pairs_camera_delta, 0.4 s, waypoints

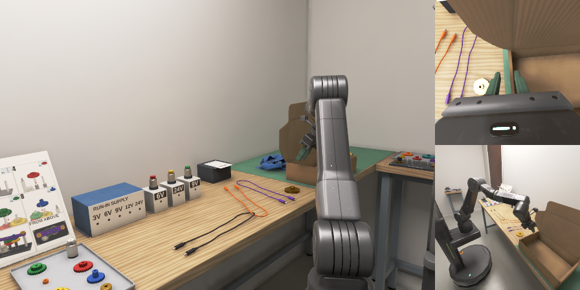R 362 52 1416, -36 76 55, 70 -17 69, 30. Base. Camera 476, -4 -98 -20

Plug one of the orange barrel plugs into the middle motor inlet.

position x=-79 y=-4 z=-32 rotation rx=+0.1 ry=+2.8 rz=+0.6
